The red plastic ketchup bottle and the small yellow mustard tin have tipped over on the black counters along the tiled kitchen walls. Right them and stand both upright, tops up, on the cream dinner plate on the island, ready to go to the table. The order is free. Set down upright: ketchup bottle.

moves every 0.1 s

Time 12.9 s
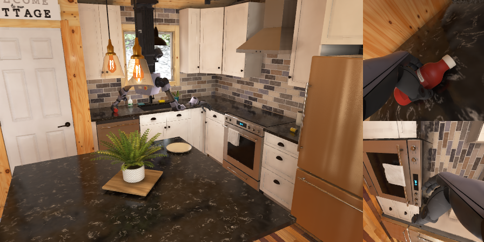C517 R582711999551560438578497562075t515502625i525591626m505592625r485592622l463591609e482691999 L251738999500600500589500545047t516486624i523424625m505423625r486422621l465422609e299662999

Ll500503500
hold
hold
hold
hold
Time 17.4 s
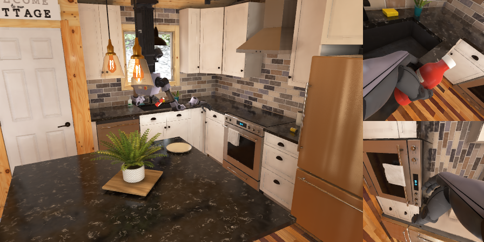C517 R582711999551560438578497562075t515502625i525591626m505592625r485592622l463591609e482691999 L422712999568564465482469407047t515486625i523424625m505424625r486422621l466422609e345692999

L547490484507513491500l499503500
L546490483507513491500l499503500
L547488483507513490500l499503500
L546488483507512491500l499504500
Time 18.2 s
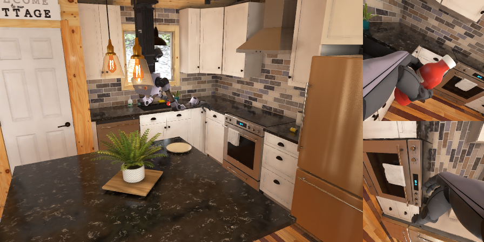C517 R582711999551560438578497562075t515502625i525591626m505592625r485592622l463591609e482691999 L461703999569554452444498417047t515486625i523424625m505424625r486422621l466423609e374693999

L517494493503504497500t502467492l499504500
Ll498504500
Ll498503500
Ll498503501
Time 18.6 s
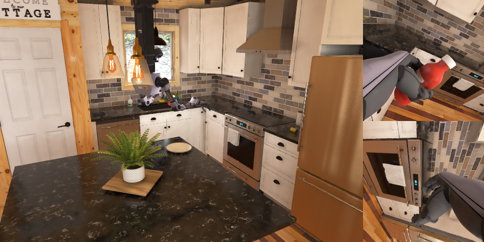C517 R582711999551560438578498562075t515502625i525591626m505592625r485592622l463591609e482691999 L463702999569554452442500418047t515486625i523424625m505424625r486422621l466423609e377692999

Ll498504501
Ll498504500
Ll498502500
Ll498502500
Ll498503500
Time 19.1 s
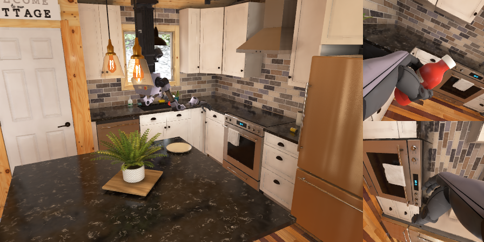C517 R582711999551560438578497562075t515502625i525591626m505592625r485592622l463591609e482691999 L463702999569554452443500418047t515486625i523424625m505424625r486422621l466423609e377692999

Li499517497l498503500
Li499517497l498503500
Li499517497l498503500
Ll498503500 B500499500
Ll498503500 B501496500
L501500500l498503500 B503491499
Ll498503500 B505486498
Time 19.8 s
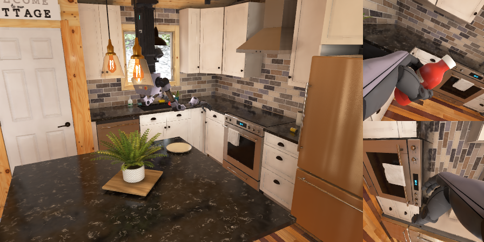C517 R583712999551560438578498562075t515502625i525591626m505592625r485592622l463591609e484691999 L465702999569554452443500418047t515486625i523424625m505424625r486422621l466423609e379692999

Ll498503500 B506481498
Lt503467492l498504500 B507476498
L500499500l498504500 B509471497
Ll498504500 B511467496
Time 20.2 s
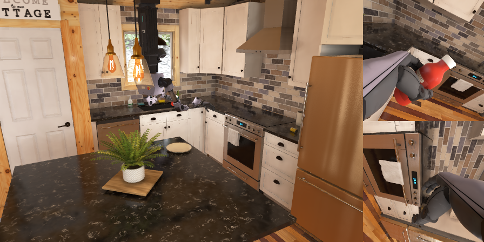C517 R593712999550560438579498561075t515502625i525591626m505592625r485592622l463591609e494691999 L476702999568554451442500419047t515486625i523424625m505424625r486422621l466423609e390692999

Ll497504500 B512464495
Ll497503500 B513460495
Ll497503500 B515456495
Ll497503500 B516452495
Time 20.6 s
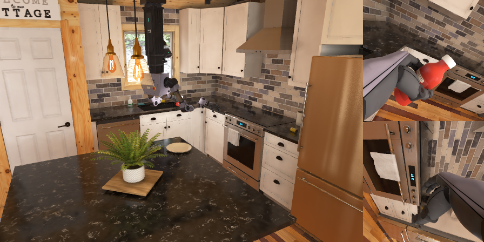C517 R611712999549560437580498560075t515502625i525591626m505592625r485592622l463591609e511691994 L496702999568554450441500420047t516486625i523424625m505424625r486422621l466423609e408692999

Ll497503501 B517449494
Ll497503501 B518445494
Ll497504500 B519442494
Ll497502500 B519440493
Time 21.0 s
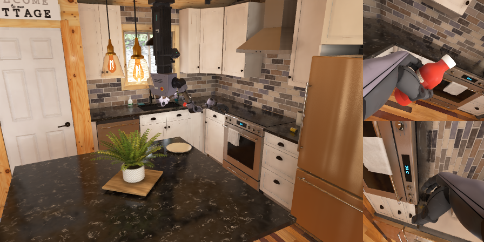C517 R636711999548560436581497559075t515502625i525591626m505592625r485592622l463591609e535691984 L523702999567554449439500421047t516486625i523424625m505424625r486422621l466423609e433692999

Ll497502500 B520437493
Ll497503500 B521436493
Ll497503500 B521435492
Ll497503500 B522432492
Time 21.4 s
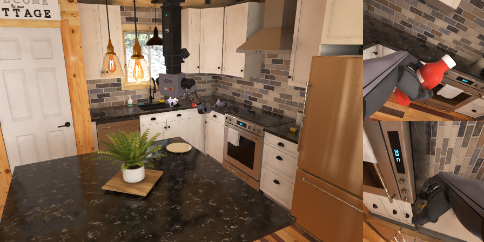C517 R664712999547560435582498557075t515502625i525591626m505592625r485592622l463591609e562691972 L553702999565554447437500422047t516486625i523424625m505424625r486422621l466423609e463692999

Li499517496r500504500l497503500 B522431492
Ll497503500 B522430492
Ll497503500 B523429492
Li499516497l497503500 B523430492
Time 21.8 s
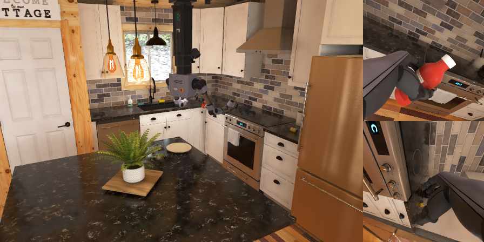C517 R695711990545560434584497555075t515502625i525591626m505592625r485592622l463591609e592691958 L587702999564554446436500424047t516486625i523424625m505424625r486422622l466423609e495692999

Li499516497l497503500 B523429492
Li499516497l497503500 B522431492
Li499517497l497503500 B523431492
Li499517497l497503500 B522433493
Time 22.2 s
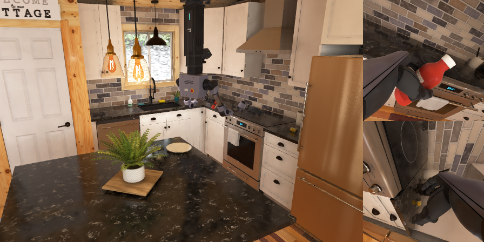C517 R725711973544560433585497553075t515502625i525591626m505592625r485592622l463591609e621691944 L620702999563554444434500425047t516486625i523424625m505424625r486422622l466423609e526692999

Li499517497l497503500 B522433493
Li499517496l497503500 B521436493
Li499517496r500505499l496503500 B520438493
Li499517496l496503500 B519440493
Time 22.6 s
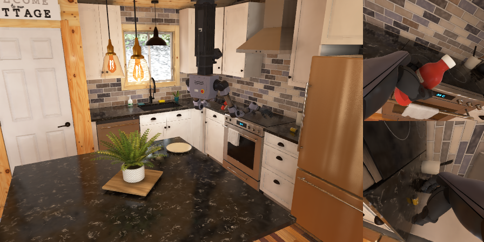C517 R752711958542560432586498551075t515502625i525591626m505592625r485592622l463591609e648691930 L650702999562554443432500427047t516486625i523424625m505424625r486423622l466423609e555692999

Li499516497l496503500 B518443493
Li499516497l496503500 B518446494
Li499516497l496503501 B517448494
Li499516497l496503501 B516452494
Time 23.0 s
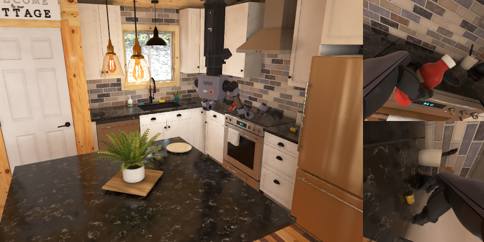C517 R775711943541560431587497549075t515502625i525591626m505592625r485592622l463591609e670691917 L675702999561554442431500428047t516486625i523424625m505424625r487423622l466423609e579692999

Li499516497l496503500 B514456495
Li499516497l496502500 B512462496
Li499516497l496502500 B512464496
Li499516497l496503500 B511469496
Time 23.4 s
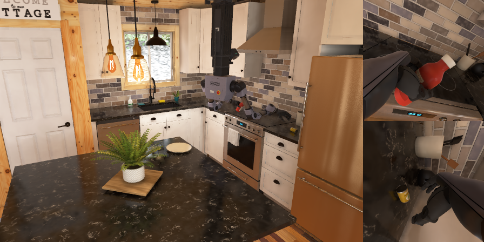C517 R792711932540560431588498548075t515502625i525591626m505592625r485592622l463591609e687691908 L694702999560554441430500429047t516486625i523424625m505424625r487423622l466423609e597692999

Li499516497l496503500 B509473497
Li499517497l496503500 B507478498
Li499517497l496503500 B505483498
Li499517496l496503500 B504488498
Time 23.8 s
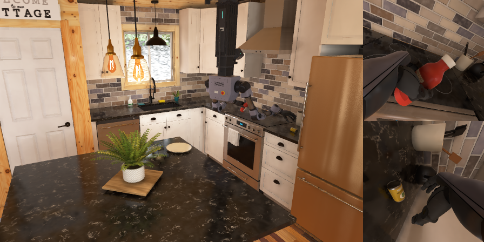C517 R802711926539560430588497547075t515502625i525591626m505592625r485592622l463591609e696691902 L704702999559554440429500430047t516486625i523424626m505424625r487423622l466423609e607692999

Li499517496l496503500 B503492499
Li499516496l496503500
Li499516497l496503500
Li499516497l496503500
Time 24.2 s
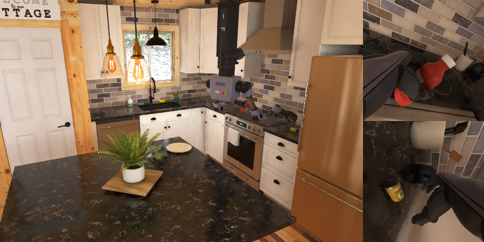C517 R804711925539560430588498547075t515502625i525591626m505592625r485592622l463591609e698691901 L706702999559554440429500430047t516486625i523424625m505424625r487423622l466423609e609692999

Li499516497l496503500
Li499516497l496503500
Li499516497l496503500
Li499516497l496503500
Li499516497l496503500
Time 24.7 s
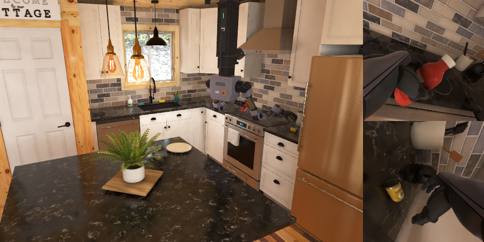C517 R803711925539560430588497547075t515502625i525591626m505592625r485592622l463591609e698691901 L706702999559554440429500430047t516486625i523424625m505424625r487423622l466423609e609692999

Li499516497l496503500
Li499516497l495503501
R501501501 Li499516497l495503501
R505506504504500502500 Li499516497l495503500
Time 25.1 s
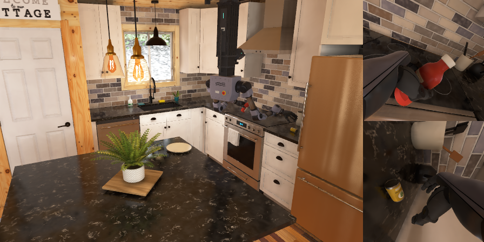C517 R804712925539561431588498547075t515502625i525591626m505592625r485592622l463591609e698691902 L706702999559554440429500430047t516486625i523424625m505424625r487423622l466423609e609692999

R510512509509501505500 Li499516497l495502500
R512517512511501507500 Li499516497l495502500
R511522512512501508500 Li500516497l495503500
R506520507509501506500 Li500516497l495503500
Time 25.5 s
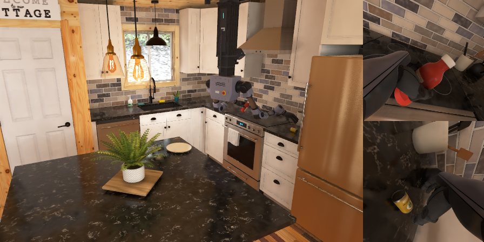C517 R808721930530575441589499545075t515502625i525591626m505592625r485592622l463591609e703688905 L706702999559554440429500430047t516486625i523424625m505424625r487423622l466423609e609692999

R501513502505500503500 Li500516497l495503500
R499507500 Li500516497l495503500
Li500516497l495503500
R500500500500500500500 Li500516497l495503500
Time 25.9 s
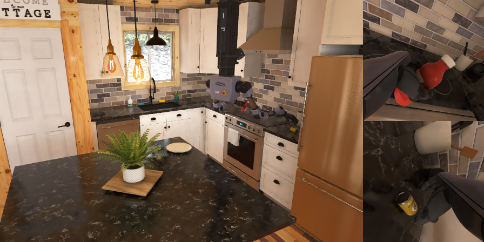C517 R808723930529577443589500545075t515502625i525591626m505592625r485592622l463591609e703688905 L706702999559554440429500430047t516486625i523424625m505424625r487423622l466423609e609692999

Li500516497l495503500
R500501500 Li500516497l495503500
R501507499 Li500516497l495503500
R501515498t500499500m500499500r500499500l500498501 Li500516497l495503500
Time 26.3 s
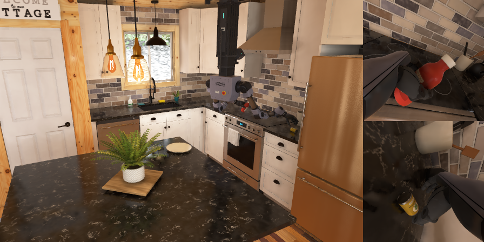C517 R808726930529577443589500545075t515502625i525591626m505592625r485592622l463591609e703688905 L706702999559554440429500430047t516486625i523424625m505424625r487423622l466423609e609692999

R501519498t500503500i500496500m500495500r500495500l501495501 Lt502467491i500516497l495503500
R501520498500500501500t500506500i499493500m500492500r501492500l502492501 Li500516497l495503500
R501519498t500510500i499490500m500489500r501490500l501495500 Li500516497l495504501
R501519498t500510500i500496500m500495500r500495500l501496500 Li500516497l495504501
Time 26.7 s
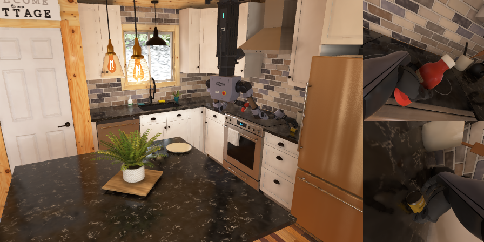C517 R809734928528577443589501545059t515509625i524583626m505582625r486583622l464583610e703688906 L706702999559554440429500430047t516486624i523424625m505424625r487423622l466423609e609692999

R501516498i500496500m500495500r500495500l501497500 Li500516497l495503500
R501512499t500502500i500497500 Li500516497l494503500
Rt500498500i500500499m500499500 Li500516497l494503500
R500502501t500505499i500497499m500498499 Li500516497l495503500
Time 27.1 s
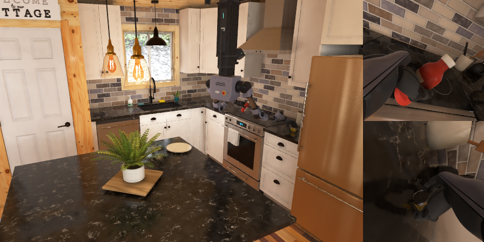C517 R809738928529577443589501545054t515512625i524581625m505580625r486580622l465580610e704688907 L706702999559554440429500430047t516486624i523424625m505424625r487423622l466423609e609692999

Rt500499500i500499500m500499500 Li500516497l495504500
R500500500t500501499 Li500516497l495504500
Rt500501500i500499501r500499500 Li500516497m500510497l494503500
Rt500505500i500496500m500496500r500495500l501497500 Li500516497l494503500
Ri500495500m500495500 Li500516497l494503500
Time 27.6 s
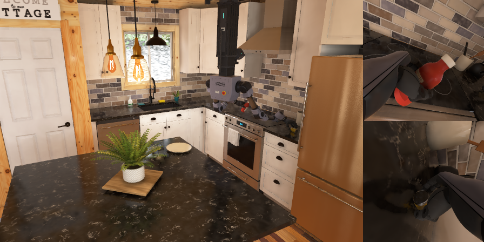C517 R809739928529577443589500545046t515516624i523577626m505577625r487577622l465578610e704688907 L706702999559554440429500430047t516486624i523424625m505424625r487423622l466423609e609692999

Rt500505500i499494500m500495500r500495500l501497500 Li500516497l494503500
Rt500504500i500495500m500495500r500495500l501497500 Li500516497l494503500
Rt500499500i499495500m500499500r500495500l501497500 Li500516497l494504500
Ri499494500r500495500l501497500 Li500516497l494504500
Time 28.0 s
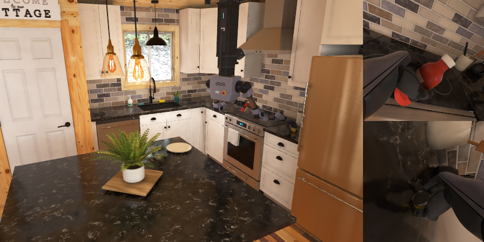C517 R809739928529577443589500545041t515517625i523572626m505574626r487571622l466575610e704688907 L706702999559554440429500430047t516486624i523424625m505424625r487423622l466423608e609692999

Rt500505499i500498499m500498499r500495500l501495500 Li500516497l494504501
Rt501516498i500495499m500496499l501494500 Li500516497l494504501
Rt502525495i499492498m500494499 Li500516497l494503500
Rt502524494i499489497m500494498r500496499 Lt501467492i500516497l494503500
